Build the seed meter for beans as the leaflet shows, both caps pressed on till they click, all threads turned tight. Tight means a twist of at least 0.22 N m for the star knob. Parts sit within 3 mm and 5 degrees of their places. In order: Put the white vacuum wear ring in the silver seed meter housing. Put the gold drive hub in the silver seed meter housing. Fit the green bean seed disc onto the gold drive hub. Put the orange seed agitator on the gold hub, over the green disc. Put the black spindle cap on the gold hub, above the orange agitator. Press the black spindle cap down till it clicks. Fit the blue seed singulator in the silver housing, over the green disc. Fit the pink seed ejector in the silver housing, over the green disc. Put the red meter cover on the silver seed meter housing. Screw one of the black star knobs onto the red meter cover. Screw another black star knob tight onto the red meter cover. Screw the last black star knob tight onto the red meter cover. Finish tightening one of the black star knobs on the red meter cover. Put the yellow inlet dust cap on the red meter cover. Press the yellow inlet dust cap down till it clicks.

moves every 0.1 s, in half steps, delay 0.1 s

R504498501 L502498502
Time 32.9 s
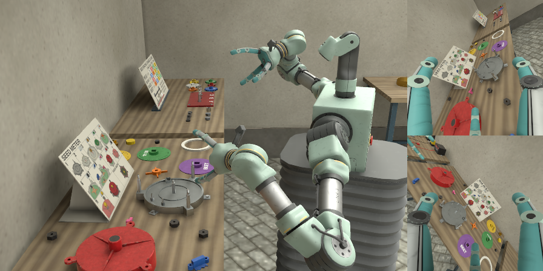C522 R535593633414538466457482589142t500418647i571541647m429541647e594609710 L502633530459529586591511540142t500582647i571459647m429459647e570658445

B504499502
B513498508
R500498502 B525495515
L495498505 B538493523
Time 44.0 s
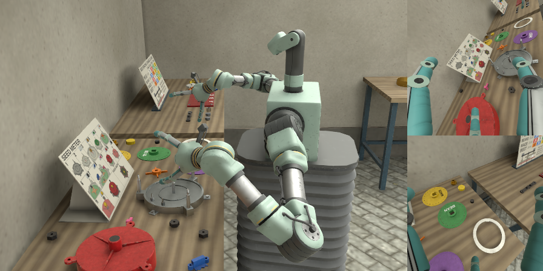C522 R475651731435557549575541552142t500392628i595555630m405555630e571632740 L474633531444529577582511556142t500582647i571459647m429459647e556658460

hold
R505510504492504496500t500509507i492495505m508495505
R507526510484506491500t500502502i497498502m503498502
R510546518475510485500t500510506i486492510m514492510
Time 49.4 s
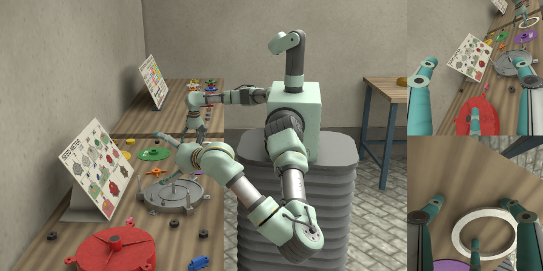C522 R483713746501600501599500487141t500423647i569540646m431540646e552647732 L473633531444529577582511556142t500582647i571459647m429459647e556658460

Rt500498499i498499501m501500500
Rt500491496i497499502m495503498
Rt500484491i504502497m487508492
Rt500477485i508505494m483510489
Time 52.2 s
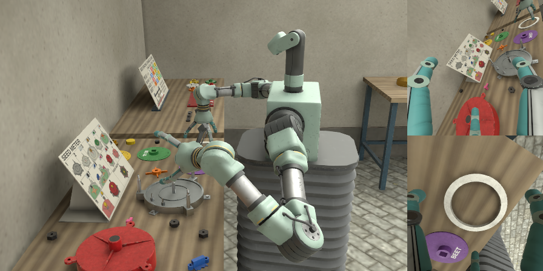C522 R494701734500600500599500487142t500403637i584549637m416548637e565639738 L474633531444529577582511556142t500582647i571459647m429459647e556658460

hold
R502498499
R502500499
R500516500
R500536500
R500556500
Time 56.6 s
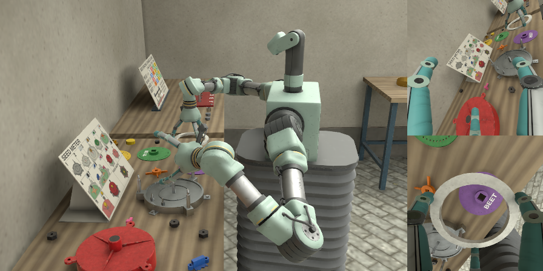C522 R479679675500600501600500492142t500415644i572542645m426542644e527630722 L474633531444529577582511556142t500582647i571459647m429459647e556659460

R464500350
R466504349499498498500
R464508350500496500500
R464512350
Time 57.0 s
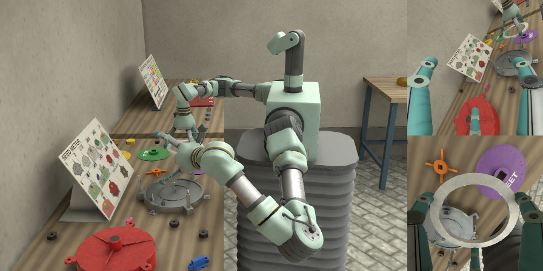C522 R473679652500600500600500493142t500415644i572542645m426542644e511629707 L474633531444529577582511556142t500582647i571459647m429459647e556659460

R465518351
R466522353498498501500
R467526355498498501500
R470526370498498501500e451528380
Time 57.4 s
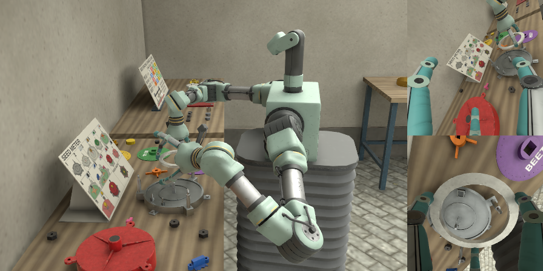C522 R468682630500600501600500495142t500415644i572542645m426542644e500630688 L474633531444529577582511556142t500582647i571459647m429459647e556659460

R476522392e462528392
R484514428498498501500e478520430
Re488512458
hold
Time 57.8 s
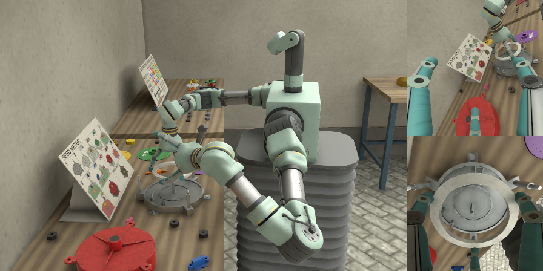C522 R464686613500600500600500496142t500415644i572542645m426542644e495633676 L474633531444529577582511556142t500582647i571459647m429459647e556658460

hold
hold
hold
hold
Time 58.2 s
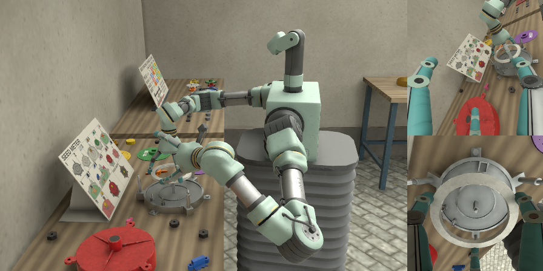C522 R463686612500600500600500496142t500415644i572542645m426542644e495633675 L474633531444529577582511556142t500582647i571459647m429459647e556658460

hold
Rt500523506i469482507m529484507
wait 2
R508526502
R512556499502500499500
R513580501
R509586499
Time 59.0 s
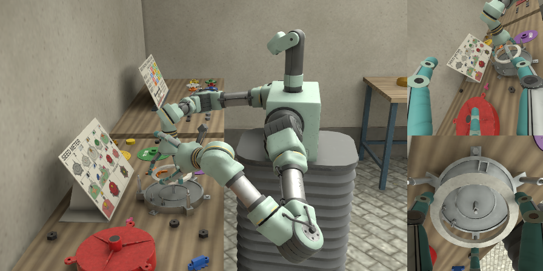C522 R464691612500600500600500496142t500415644i573542645m426542644e496638675 L474633531444529577582511556142t500582647i571459647m429459647e556658460

R506576501
R503564501
R504550502
R503536501
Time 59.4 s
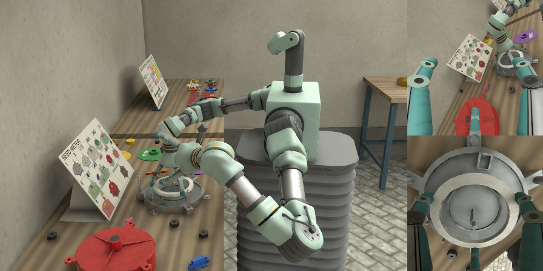C522 R465703612501600501600499496142t500415644i573542645m426542644e497646674 L474633531444529577582511556142t500582647i571459647m429459647e556658460

R504526502
R501518502
R501512502
hold
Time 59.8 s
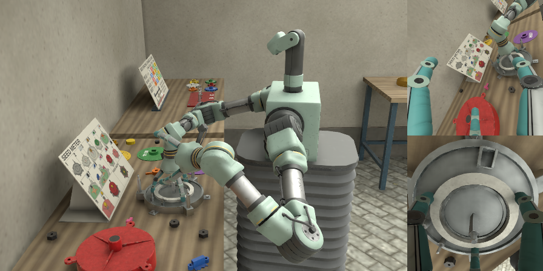C522 R465707612501600501600499496142t500415644i573542645m426542644e498649674 L474633531444529577582511556142t500582647i571459647m429459647e556658460

hold
R504500502
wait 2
Rt500518506i477487507m521488507
Rt500506502i493496503m507496503
Rt500499500i501500500m499500500
Rt500498500i502501499m498501499
Rt500497499i502501498m498502498
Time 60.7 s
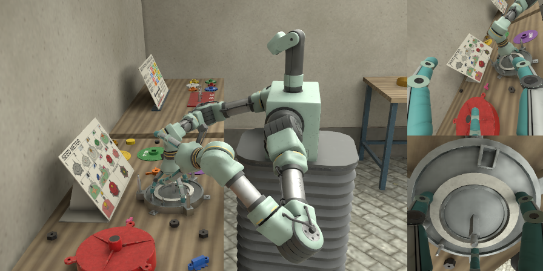C522 R465708612501600501600499496142t500411643i575543644m423543643e498649674 L474633531444529577582511556142t500582647i571459647m429459647e556658460

Rt500497498i503502497m497502497
Rt500491493i508505493m491506492
Ri507505495m492505494
Rt500496497i504502497m496503497
Rt500501501i501500500m501499502
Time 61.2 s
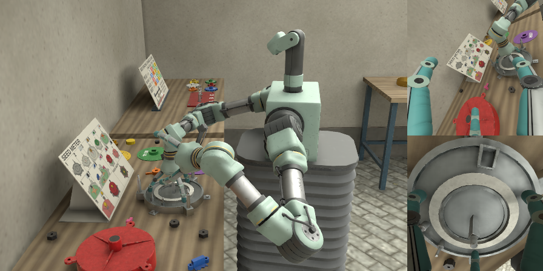C522 R465708612501600501600499496142t500403637i582547639m416548637e498649674 L474633531444529577582511556142t500582647i571459647m429459647e556658460

Rm503498503
R501484502t500502502
R501470502
R501444502
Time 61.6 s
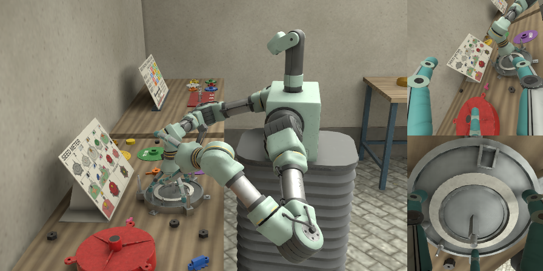C522 R465707612501600501600499496142t500406639i582547639m419547640e498648674 L474633531444529577582511556142t500582647i571459647m429459647e556658460

R503424501
R504410502
R504404502498500501500e487438502
R504406502e490440502
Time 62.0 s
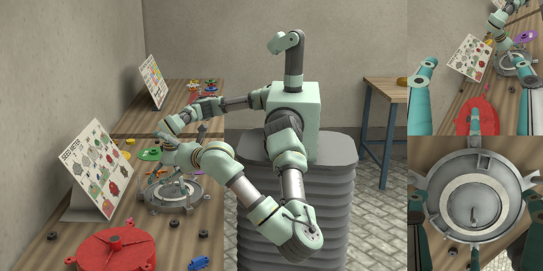C522 R465695612500600501600500496142t500406640i582546639m419546640e496639675 L474633531444529577582511556142t500582647i571459647m429459647e556658460

R503414505499500503500e493440507
R507432527502502506500e499448520
R508450558508504512500
R513462596513508518500
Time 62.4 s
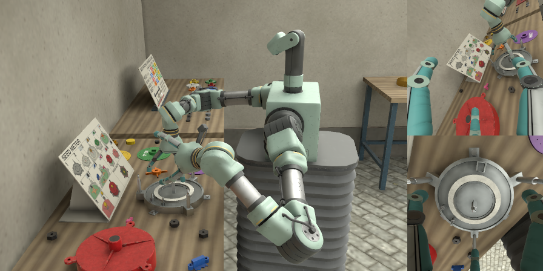C522 R465684615498600501600502495142t500406640i582546639m419546640e496631678 L474633531444529578582511556142t500582647i571459647m429459647e556658460

R516466625516510523500
R519466643518512526500
R520464652519512528500
R519464654521514530500e562470608
